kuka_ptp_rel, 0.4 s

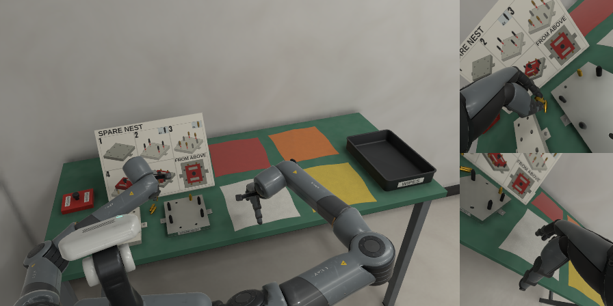R joints 64 92 -58 104 -94 56 -157, 571 -265 921, 0 0 -100, 99 17 0, 96, tips 17 -13 122, 29 106 123, 6 107 125, -18 107 121. L joints 61 38 -45 97 38 -92 62, 669 90 922, -1 0 -100, -99 -12 1, 0, tips 16 -35 123, 24 -57 125, 6 -45 64, -14 -42 57. Torso joints 519. Base. Camera -315 -205 1778, 82 1 -58, -2 -100 -6

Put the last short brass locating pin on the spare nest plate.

R: PTP_REL {A1 0.04, A2 -0.01, A3 0.01, A4 0.03, A5 -0.02, A6 0.06, A7 0.04}
L: PTP_REL {A1 6.74, A2 -7.42, A3 -4.25, A4 -11.97, A5 -0.76, A6 1.79, A7 2.47}
